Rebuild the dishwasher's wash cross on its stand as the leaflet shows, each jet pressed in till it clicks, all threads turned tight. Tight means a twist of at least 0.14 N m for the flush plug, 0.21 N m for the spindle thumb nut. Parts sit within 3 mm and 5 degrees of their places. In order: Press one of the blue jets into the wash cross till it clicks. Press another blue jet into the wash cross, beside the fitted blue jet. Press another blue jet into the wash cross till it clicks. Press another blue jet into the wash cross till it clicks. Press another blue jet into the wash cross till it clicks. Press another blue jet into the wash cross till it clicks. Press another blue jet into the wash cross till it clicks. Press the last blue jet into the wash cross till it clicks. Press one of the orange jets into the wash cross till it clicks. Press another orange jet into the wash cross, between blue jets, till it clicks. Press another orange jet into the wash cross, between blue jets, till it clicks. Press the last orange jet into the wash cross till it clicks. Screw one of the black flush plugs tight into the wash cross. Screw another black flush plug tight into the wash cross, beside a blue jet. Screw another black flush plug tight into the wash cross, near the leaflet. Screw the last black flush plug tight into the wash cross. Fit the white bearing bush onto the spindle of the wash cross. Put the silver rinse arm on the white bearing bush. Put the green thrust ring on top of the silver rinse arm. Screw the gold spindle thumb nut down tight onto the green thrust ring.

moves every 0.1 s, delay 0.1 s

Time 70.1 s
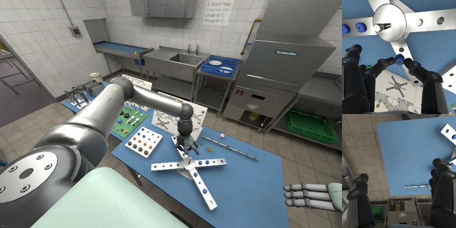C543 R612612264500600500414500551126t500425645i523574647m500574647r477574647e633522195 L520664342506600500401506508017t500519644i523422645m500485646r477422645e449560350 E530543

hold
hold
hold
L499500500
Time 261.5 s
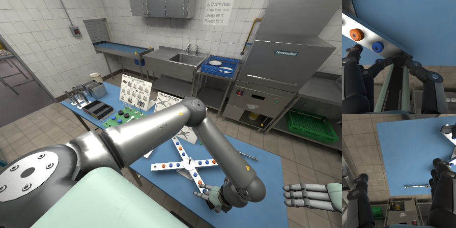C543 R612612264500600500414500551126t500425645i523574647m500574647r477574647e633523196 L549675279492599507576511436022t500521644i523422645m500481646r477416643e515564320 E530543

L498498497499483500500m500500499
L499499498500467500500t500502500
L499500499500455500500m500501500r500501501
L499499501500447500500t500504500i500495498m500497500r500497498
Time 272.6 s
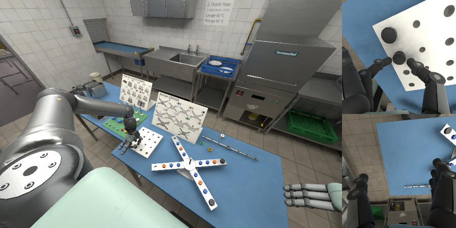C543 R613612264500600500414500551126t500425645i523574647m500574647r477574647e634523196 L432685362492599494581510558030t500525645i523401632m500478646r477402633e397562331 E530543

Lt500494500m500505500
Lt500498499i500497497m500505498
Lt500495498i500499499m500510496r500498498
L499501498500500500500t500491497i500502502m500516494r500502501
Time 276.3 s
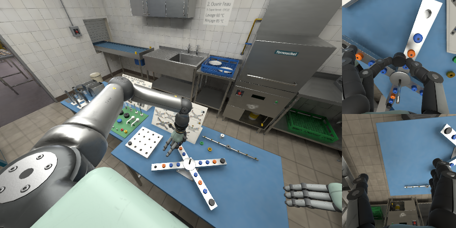C543 R613612264500600500414500551126t500425645i523574647m500574647r477574647e634523195 L508664349492600494581510558024t500522645i523415641m500480647r477407637e449560350 E530543

B504499514
B508498528
B513497542
B516496554
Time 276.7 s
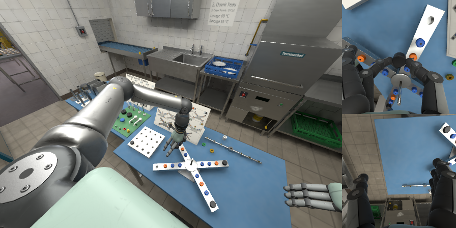C543 R613612264500600501414500551126t500425645i523574647m500574647r477574647e634523196 L509663349492600495581510558024t500522645i523415641m500480647r477407637e449560351 E530543

B519496563
B520496568
B521496572
B520496569
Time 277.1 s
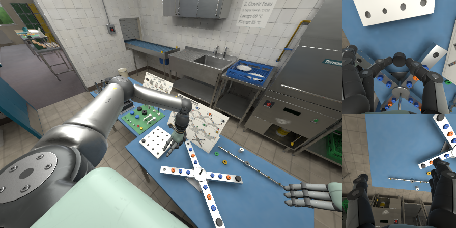C543 R613612264500600500414500551126t500425645i523574647m500574647r477574647e633523196 L508664349492599494581510558024t500522645i523415641m500480647r477407637e448560350 E530543

B520496565
B517497557
B513497547
B509498533
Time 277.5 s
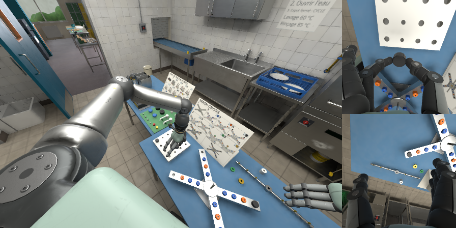C543 R612612263500600500414500551126t500425645i523574647m500574647r477574647e633523195 L508664349492600494581510558024t500522645i523415641m500480647r477407637e448560349 E530543

B506499518
hold
hold
hold
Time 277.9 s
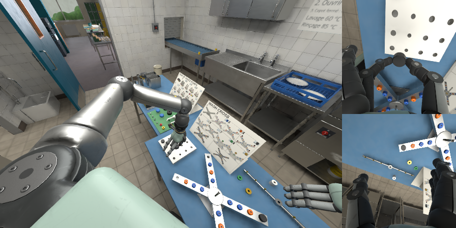C543 R612612263500600500414500551126t500425645i523574647m500574647r477574647e634523194 L508664348492600494581510558024t500522645i523415641m500480647r477407637e448560349 E530543

hold
hold
hold
hold
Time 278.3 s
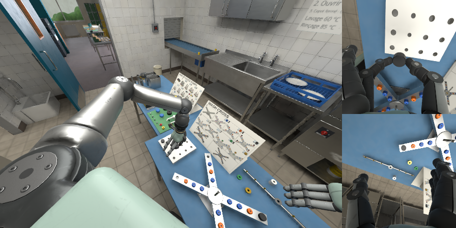C543 R613612264500600500414500551126t500425645i523574647m500574647r477574647e634523195 L508664349492600494581510558024t500522645i523415641m500480647r477407637e448560350 E530543

hold
hold
E493501
E471503
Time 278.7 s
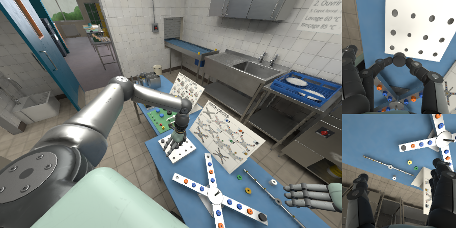C543 R612612263500600500414500551126t500425645i523574647m500574647r477574647e634523195 L508664349492600494581510558024t500522645i523415641m500480647r477407637e448560350 E530543

E439506
E408509
E391511
E393510
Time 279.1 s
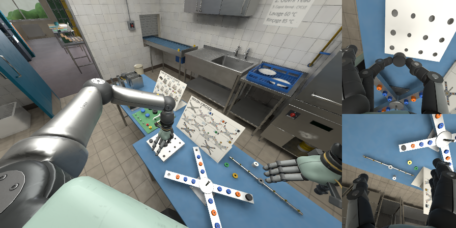C545 R599611293500600500403500526126t500425645i523574647m500574647r477574647e638522233 L476663347494600492562510578024t500522645i523415641m500480647r477407637e418559331 E515545

E414508
E447505
hold
hold
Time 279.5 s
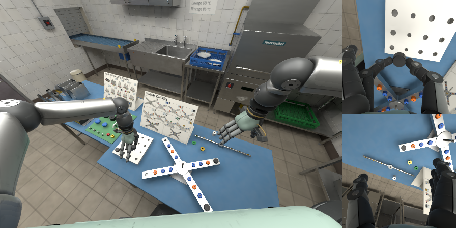C547 R573611323500600500400500492126t500425645i523574647m500574647r477574647e629522279 L439662333497600491533510594024t500522645i523415641m500480647r477407637e389559299 E495547

hold
hold
hold
hold
L513499505500497500500e515495512
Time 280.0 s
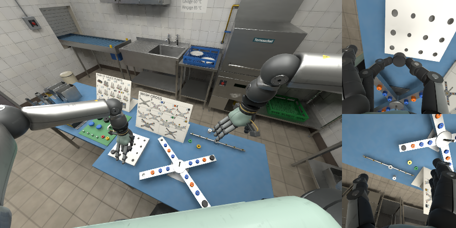C547 R570611325500600500401500489126t500425645i523574647m500574647r477574647e628522283 L435662331497600491530510595024t500522645i523415641m500480647r477407637e387559296 E493547

L527499512500494500500e527495520
L540499519500491500500e538496525
L549500522500489500500e547497527
L553499525500488500500m500508497r500501501e553500526
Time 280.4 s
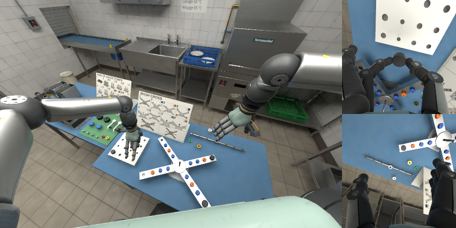C547 R570610325500600500401500489126t500425645i523574647m500574647r477574647e628521284 L449662338498599490519510598024t500522645i523415641m500480647r477407637e397556303 E493547

L553498525500488500500t500494498i500501501m500509497r500502501
L553499524500488500500t500493498i500503502m500511496r500503502
L549500522500489500500t500494498i500505503m500509497r500503502
L540499518501491499500t500496499i500502501m500506498r500503502e546502508
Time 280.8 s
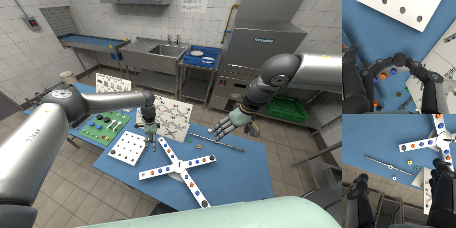C547 R570611325500600500401500489126t500425645i523574647m500574647r477574647e627522283 L472662349499599489501511599023t500522645i523416642m500481646r477409639e420558312 E493547

L529498512501493499500i500499500r500502501e536495505
L514498506i500497499m500507498e521498502
Li500497499m500507498
Li500499499r500501500
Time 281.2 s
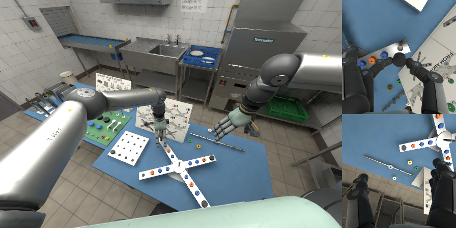C547 R569611325500600500401500489126t500425645i523574647m500574647r477574647e627522283 L482662354501599490493510599024t500522645i523415642m500481646r477412640e435558314 E493547

Li500498498
Lr500502501
Li500499499
L499503498
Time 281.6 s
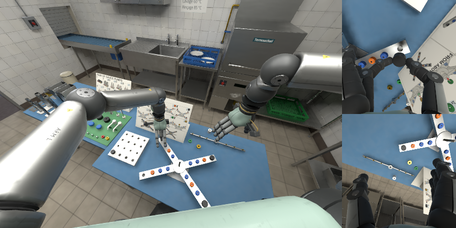C547 R570611325500600500401500489126t500425645i523574647m500574647r477574647e627522283 L483662354501599490493510599024t500522645i523414641m500481646r477413641e435558314 E493547

L497509496
L495513496
L496513497
L499511498501500500500
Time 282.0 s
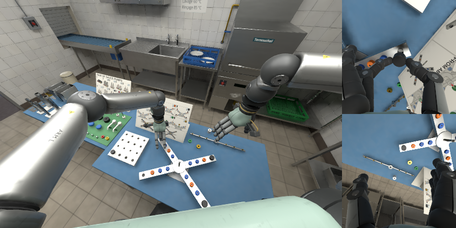C547 R569611325500600500401500489126t500425645i523574647m500574647r477574647e627522283 L481667354501599490493510599024t500522645i523414641m500481646r477414641e434560314 E493547

L500509499
L499508499
L499508498
L499506498
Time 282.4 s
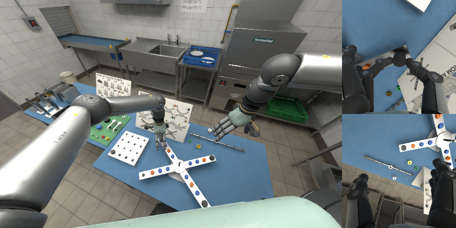C547 R569611325500600500401500489126t500425645i523574647m500574647r477574647e627522283 L482671354501600491493509599024t500522645i523414641m500481646r477414641e436564313 E493547

Lt500495498
Li500501501r500501500
hold
L499499499t500496499
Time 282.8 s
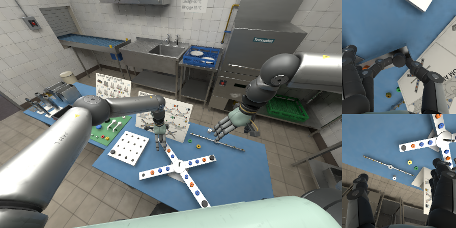C547 R569611325500600500401500489126t500425645i523574647m500574647r477574647e627522283 L482672354501600491493509599023t500522645i523414641m500480646r477415641e436564313 E493547

L499500499500507500500t500494498i500502501m500510497r500501501
L499501498500520500500i500504502r500503502
L499501498501533500500i500505502m500511497r500505503
L499500498501543500500t500493498i500505502m500512496r500505503
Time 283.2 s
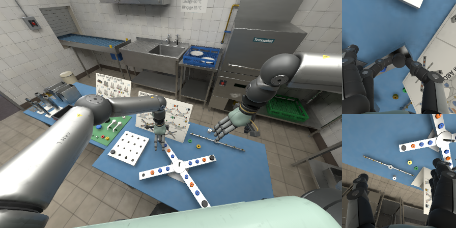C547 R569611325500600500401500489126t500425645i523574647m500574647r477574647e627522283 L482673354499600491514509599023t500522645i523417643m500481646r477417642e437564314 E493547

L499499498500547500500t500491497m500514495r500504502
L499499498500549500500t500490496i500502501m500516494r500503501
L499499498501550500500t500488496m500518493e507495500
L498499498501549500500t500487495m500520492e502499500
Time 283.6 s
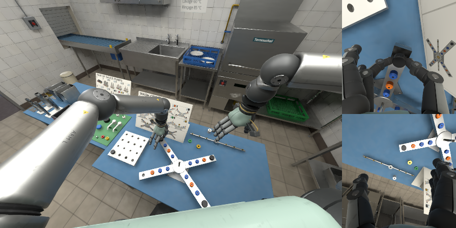C547 R569611325500600500401500489126t500425645i523574647m500574647r477574647e627522283 L482673353493600494576510565022t500521644i523421644m500481646r477422645e443558314 E493547

L498499498501549500500t500486495i500501501m500522491e499499500
L498499498500550500500t500485495
L498499498500549500500e498494499
L498499498501549500500
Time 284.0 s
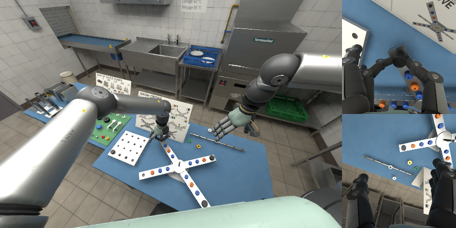C547 R569611325500600500401500489126t500425645i523574647m500574647r477574647e627522283 L481673353490600500599510495022t500521645i523422645m500482646r477422645e443556314 E493547

L498499498500545499500
L498499498500538500500
L499499498500527500500t500492497m500511496
L499498498500512500500t500501500m500501500
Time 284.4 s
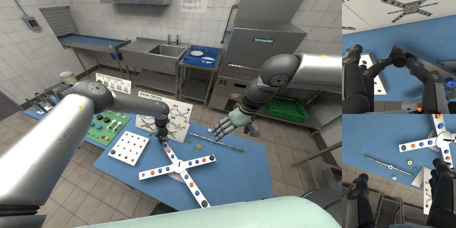C547 R569611325500600500401500489126t500425645i523574647m500574647r477574647e627522283 L481673353492600506578510438022t500521645i523422645m500482646r477422645e442552314 E493547

L499498498500495500500m500499500
L499498499500478500500t500501500
L499498499500464500500
L499498500500454500500t500501500m500499500
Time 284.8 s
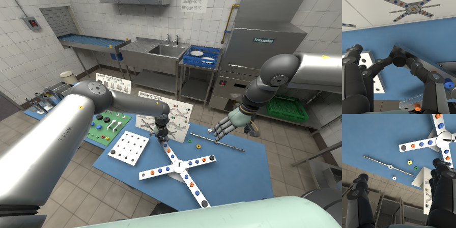C547 R569611325500600500401500489126t500425645i523574647m500574647r477574647e627522283 L481673353491600504587510452026t500524645i523422645m500480647r477422645e442552314 E493547

L500499500500449500500t500503500m500496500
L500499500500448500500t500504500m500497500
L499499500500449500500i500498499m500497500r500498499
L498499499499448500500t500501500i500487493m500498500r500488494
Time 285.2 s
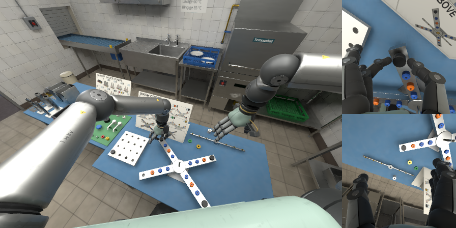C547 R569611325500600500401500489126t500425645i523574647m500574647r477574647e627522283 L481673354491600498596510526032t500526645i523422645m500477647r477422645e441559314 E493547

L498499499499448500500i500484491r500483491
L499499499500448500500i500485491r500484490
L499500499500449500500i500488491m500499500r500488491
L498500499500448500500i500491493r500493494e493509498
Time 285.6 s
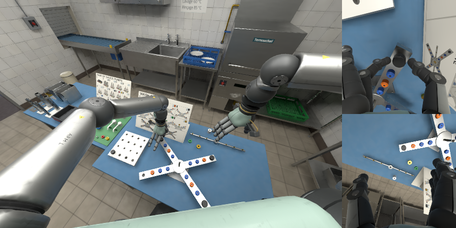C547 R569611325500600500401500489126t500425645i523574647m500574647r477574647e627522283 L482673354495600492549509587034t500527645i523406636m500476647r477405636e439566313 E493547

L498499499500451500500t500496500i500493494m500504500r500492493
L499499499500459500500t500495500m500505500e493504499
L499500498499472500500t500495500m500505500e497500499
L499499498500487500500t500495500m500502500
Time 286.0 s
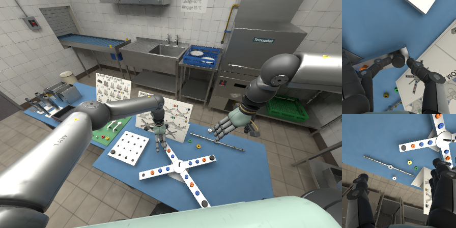C547 R570610325500600500401500489126t500425645i523574647m500574647r477574647e627522283 L481673354501600491481510598027t500523645i523398630m500478647r477400632e434569312 E493547

L499499499500497500500t500495500m500500499
Lt500495500
Lt500496498i500500499m500509497r500498498
L500499498500508500500t500492497i500503502m500517495r500501501
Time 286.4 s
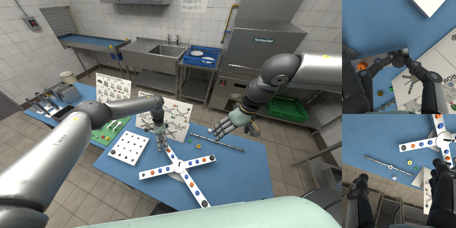C547 R570611325500600500401500489126t500425645i523574647m500574647r477574647e627522283 L481673354502600491478510597025t500520645i523398630m500478646r477400631e434569312 E493547

L501499498500522499500t500488495i500506505m500523492r500505504
L502499499501536499500i500506505r500507505
L502499499501546500500t500486495i500505504m500522492r500507505
L502499498501551500500i500504503m500523491r500507505
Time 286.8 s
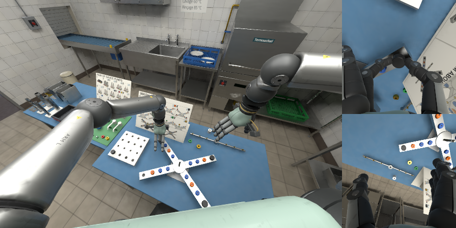C547 R570611325500600500401500489126t500425645i523574647m500574647r477574647e627522283 L482673354498600491517509598022t500520645i523407637m500480646r477406636e437567313 E493547

L501499498501552500500r500507504
L501499498500553500500r500507504
L500499497500554500500i500502501r500505503
L500499497501552499500m500522491r500506503
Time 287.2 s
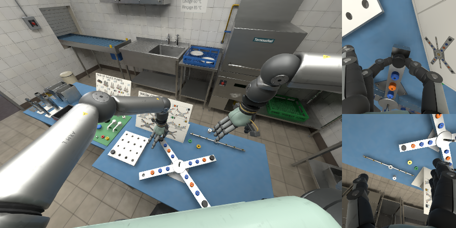C547 R570611325500600500401500489126t500425645i523574647m500574647r477574647e627522283 L482673354491600495588510547022t500520645i523411640m500481646r477415642e443559314 E493547

L499499497501552499500e498494501
L499499497500553500500t500486494i500503502
L499499498500552500500i500504502r500504502e499494500
L498499498501548500500e495496501
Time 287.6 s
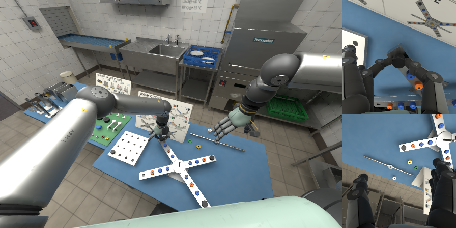C547 R569611325500600500401500489126t500425645i523574647m500574647r477574647e627522283 L482673354491600502595510471022t500520645i523414641m500481646r477420644e442555314 E493547

L498499498501541499500
L498499498500528500500t500493498i500499500m500511497r500500499
L498498499500513500500t500499500i500498499m500500501r500498499
L498498499500495500500t500501500m500499500
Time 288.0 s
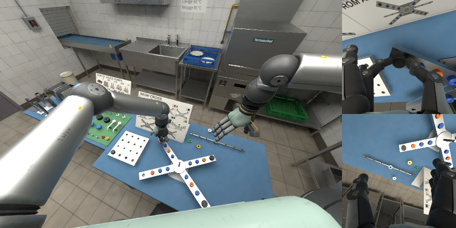C547 R569611325500600500401500489126t500425645i523574647m500574647r477574647e627522283 L482673354493600506574509433023t500521645i523414642m500480647r477422645e441553314 E493547

L498498499500478500500
L498499499500464500500m500499499
L499499500500454500500t500500499
L499499500500449500500t500503499m500496500
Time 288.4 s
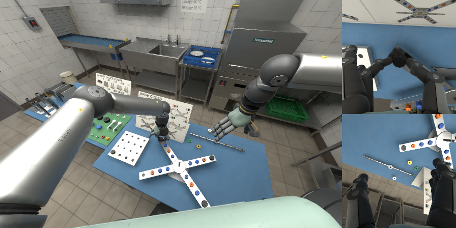C547 R569611325500600500401500489126t500425645i523574647m500574647r477574647e627522284 L482673354491600503594510467026t500523645i523414642m500479646r477420644e441556314 E493547

L499499499499448500500
L499500499499449500500m500498500
L499500499500448500500t500502500i500494496m500499500r500492496
L499499498500448500500i500489492r500486492
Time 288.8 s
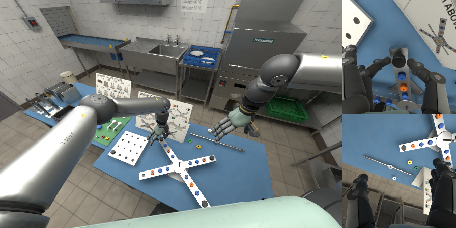C547 R569611325500600500401500489126t500425645i523574647m500574647r477574647e627522283 L482673354492600495585509553032t500526644i523413641m500476646r477418643e440565313 E493547

L499499498499448500500i500488492r500484490
L499499499499448500500i500490492r500489492e499507499
L498499499500448500500i500493495r500492494e495501501
L499499499500452500500t500498501i500495496m500503501r500494495
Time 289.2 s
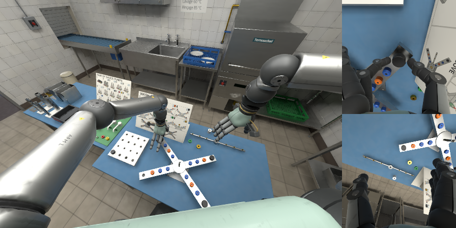C547 R569611325500600500401500489126t500425645i523574647m500574647r477574647e627522283 L482673354497600491531510595033t500526644i523401632m500476646r477403634e438568313 E493547

L499500498499459500500t500496501m500504501
L498500499500471500500m500505500
L499499499500487500500t500495500m500506500
Lt500495500m500501499
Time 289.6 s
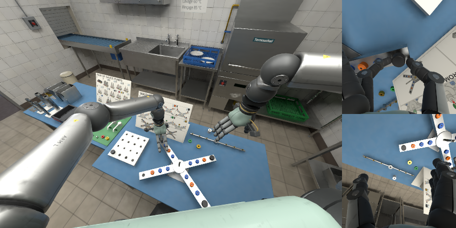C547 R570611325500600500401500489126t500425645i523574647m500574647r477574647e627522283 L482673354502600491478510597026t500523645i523397629m500479647r477398629e434571312 E493547

Lt500495500
Lt500497499m500507498
L500499498500508500500t500492497i500503503m500517495r500503502
L500499497501522500500t500487494i500506505m500525490r500506505
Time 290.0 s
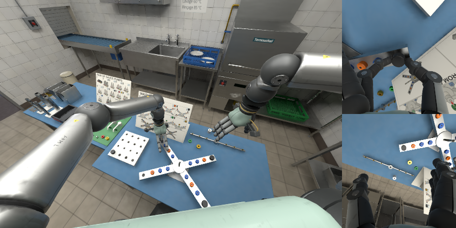C547 R570611325500600500401500489126t500425645i523574647m500574647r477574647e627522283 L482673354502600490480510597024t500521645i523397629m500479647r477398629e434571312 E493547

L500499498501536500500t500486494i500508506m500525490r500506505e513488502
L500499498500546500500t500485494i500506505r500506505
L499499498500550500500i500506505r500506505
L499499498501551499500i500507505r500507505
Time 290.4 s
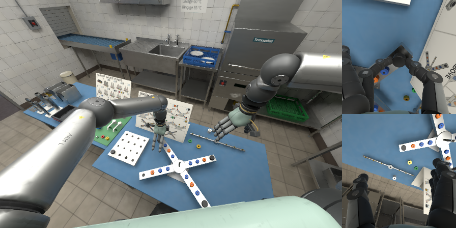C547 R570611325500600500401500489126t500425645i523574647m500574647r477574647e627522283 L482673354496600491537510593022t500520645i523404635m500481646r477405635e439566313 E493547

L499499498501552499500i500506504r500507505
L499499499501552500500
L499499499501553500500i500504502r500503502
L499499499501553500500i500505503e505490502
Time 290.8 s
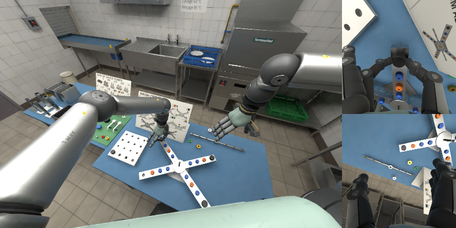C547 R569611325500600500401500489126t500425645i523574647m500574647r477574647e627522283 L482673354491600496592509539022t500520645i523411640m500481646r477412640e442560314 E493547

L499499499501552500500
L499499499501552500500i500505502e498493501
L499499500500547499500
L499499500500541499500
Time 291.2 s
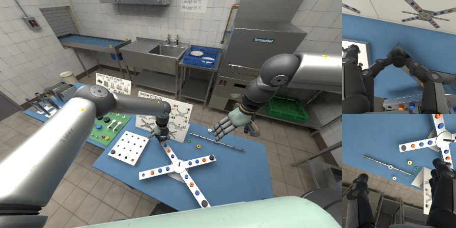C547 R569611325500600500401500489126t500425645i523574647m500574647r477574647e627522284 L482673354491600504592510462022t500520645i523418643m500481646r477413641e442555314 E493547

L499499500501529500500t500492497i500499500m500512496
L500498500501513500500t500499500i500498499m500499500
L500498500500495500500t500501500
L499498500500478500500i500499500m500499500
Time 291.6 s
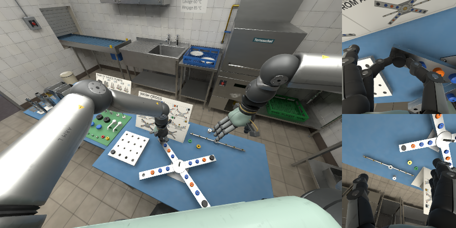C547 R569611325500600500401500489126t500425645i523574647m500574647r477574647e627522284 L482673354493600506575510434024t500522645i523417643m500480647r477413641e442552315 E493547

L499499500500463500500
L499499499500453500500t500500499m500499500
L499499498499449500500t500504500m500496500
L498499498499448500500t500504500
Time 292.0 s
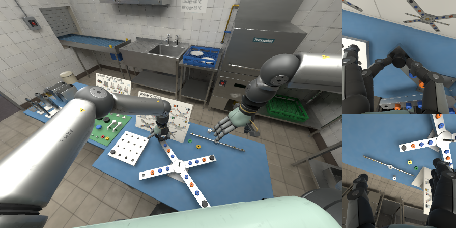C547 R569611325500600500401500489126t500425645i523574647m500574647r477574647e627522283 L482673354490600500599510497028t500523645i523416643m500478647r477413641e441558314 E493547

L498500498500448500500i500499499r500499499
L499500499500448500500i500491494r500492494
L499499499500448500500i500489493r500489492
L499499499500448500500i500488491r500489492
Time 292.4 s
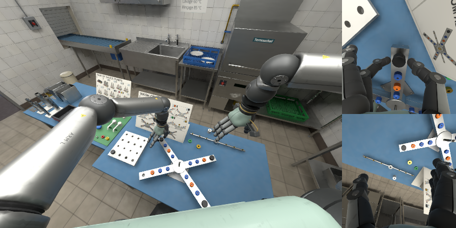C547 R569611325500600500401500489126t500425645i523574647m500574647r477574647e627522283 L482673354492600494579509561033t500526645i523412640m500475647r477409638e440564314 E493547

L499499498499448500500i500490492r500492493e497510498
L498499498499448500500i500492493r500495495
L498499499500452500500t500496500i500494495m500504500r500497497e492506499
L499500499500459500500t500495500m500506500
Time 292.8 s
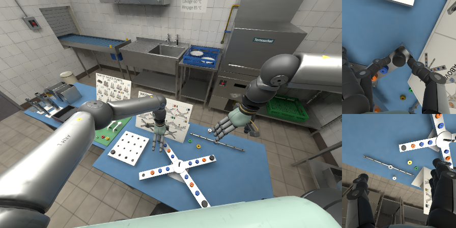C547 R569611325500600500401500489126t500425645i523574647m500574647r477574647e627522283 L482673353499600491504509599032t500526645i523399630m500476647r477402633e436569312 E493547

L499500499500472500500t500495500
L499500498500487500500t500495500m500506500
Lt500495500m500500499
Lt500497499m500507498r500497497
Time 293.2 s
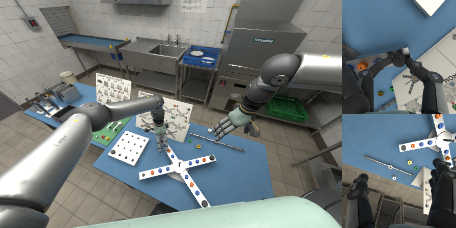C547 R570611325500600500401500489126t500425645i523574647m500574647r477574647e627522283 L482673354502600491478509597025t500522645i523398629m500479647r477401632e434571312 E493547

Lt500492497i500504503m500516494r500499499
L500499498500508500500t500487494i500506505m500524490r500503502
L500499499500522500500t500486494i500506505m500524490r500505504
L500499499500536500500t500485494i500506505r500505504
L500499499501546499500i500507505r500503502
